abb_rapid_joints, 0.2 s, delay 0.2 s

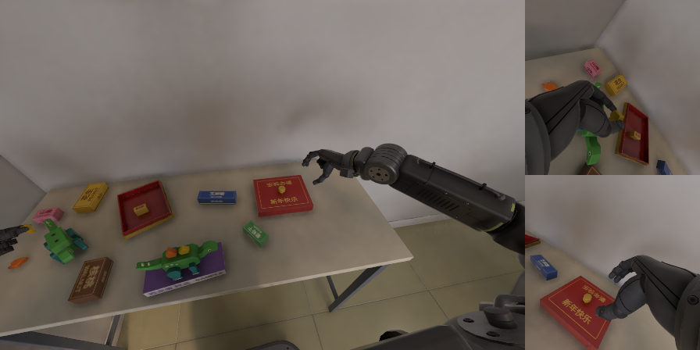R joints 27 74 -31 120 64 -37 41, 513 -251 188, 21 42 -88, 95 12 29, 53, tips 12 6 105, 20 72 106, 6 72 105, -8 34 55, -18 33 50. L joints -4 51 29 83 93 -60 54, 501 508 158, 53 -82 -23, -67 -57 49, 8, tips 13 -25 104, 13 -55 105, 6 -36 56, -8 -35 50, -18 -34 45. Torso joints 762. Base. Camera 132 -17 586, 70 -15 -70, -21 -98 0
T_ROB_R: MoveAbsJ [26.6,74.4,-30.6,120.4,64.2,-37.4,40.7], vmax, fine, tool0;
T_ROB_R: g_MoveTo 52.9;
T_ROB_R: Set_thumb [12.5,6.5,104.5];
T_ROB_R: Set_index [19.6,71.9,105.5];
T_ROB_R: Set_middle [5.8,72.0,105.1];
T_ROB_R: Set_ring [-8.5,33.7,55.3];
T_ROB_R: Set_little [-17.7,32.6,49.7];
T_ROB_L: MoveAbsJ [-4.2,50.7,29.2,83.0,92.8,-60.3,54.2], vmax, fine, tool0;
T_ROB_L: g_MoveTo 8.3;
T_ROB_L: Set_thumb [13.1,-24.9,104.1];
T_ROB_L: Set_index [13.1,-55.2,105.1];
T_ROB_L: Set_middle [5.7,-36.5,56.4];
T_ROB_L: Set_ring [-8.4,-35.2,50.2];
T_ROB_L: Set_little [-17.9,-33.9,45.0];
Set_torso [761.9];
Set_base [0.0,0.0,0.0];

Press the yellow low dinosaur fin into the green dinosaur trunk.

T_ROB_R: g_MoveTo 52.5;
T_ROB_R: Set_thumb [12.5,6.3,104.5];
T_ROB_R: Set_index [19.6,71.8,105.5];
T_ROB_R: Set_middle [5.8,71.8,105.1];
T_ROB_R: Set_little [-18.2,32.6,48.9];
T_ROB_L: MoveAbsJ [-3.2,47.5,27.3,79.2,92.7,-58.9,48.5], vmax, fine, tool0;
T_ROB_L: g_MoveTo 0.0;
T_ROB_L: Set_thumb [13.3,-28.8,103.2];
T_ROB_L: Set_index [13.6,-51.0,104.1];
T_ROB_L: Set_middle [5.7,-36.5,56.6];
T_ROB_L: Set_ring [-8.4,-35.2,50.3];
T_ROB_L: Set_little [-17.6,-34.4,44.5];
